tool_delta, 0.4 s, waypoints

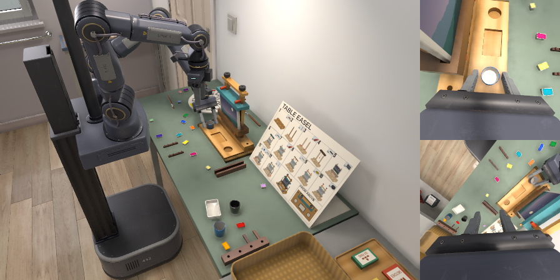R -56 578 989, -1 100 0, 28 0 96, 43. L -31 871 1243, 24 82 -52, -91 0 -42, 54. Base. Camera 911, -2 62 79, 100 4 0

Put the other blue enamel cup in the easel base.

R496491507501499502512 L498500487500500500500 B500500500
